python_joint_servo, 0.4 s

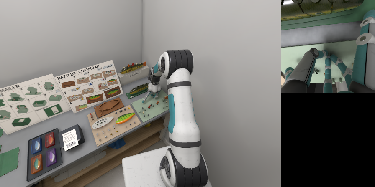R joints 10 47 92 0 41 125, 634 -102 21, 0 0 -100, -71 -71 0, 12, tips 0 -14 147, 113 -37 129, 9 12 147, -8 11 147, -113 -37 129. Torso joints 699. Base. Camera 19 167 814, 63 -16 -76, -25 -97 0
arm.servo_j([0.175, 0.817, 1.599, -0.004, 0.723, 2.181])
arm.gripper.move(0.012)
arm.move_thumb(0.000, -0.014, 0.147)
arm.move_index(0.113, -0.037, 0.129)
arm.move_middle(0.009, 0.012, 0.147)
arm.move_ring(-0.008, 0.011, 0.147)
arm.move_little(-0.113, -0.037, 0.129)
torso.move(0.699)
base.move(0.000, 0.000, 0.000)

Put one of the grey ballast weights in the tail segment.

arm.gripper.move(0.000)
arm.move_thumb(0.000, -0.010, 0.145)
arm.move_index(0.112, -0.037, 0.129)
arm.move_middle(0.006, 0.008, 0.146)
arm.move_ring(-0.003, 0.005, 0.147)
arm.move_little(-0.112, -0.037, 0.130)
